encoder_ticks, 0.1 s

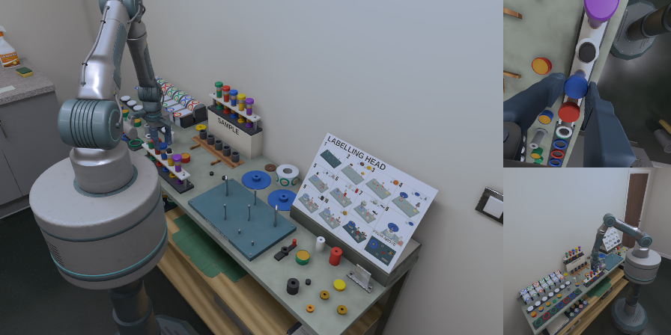R joints -43 53 112 0 15 -45, 389 329 1007, 0 0 -100, -100 5 0, 37. Torso joints 470. Base. Camera -274 -882 1902, 57 56 -60, 72 -70 2
1564,2651,3323,2047,2217,1541,37,470,0,0,2048

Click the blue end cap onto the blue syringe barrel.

1564,2648,3327,2048,2213,1540,28,470,0,0,2048
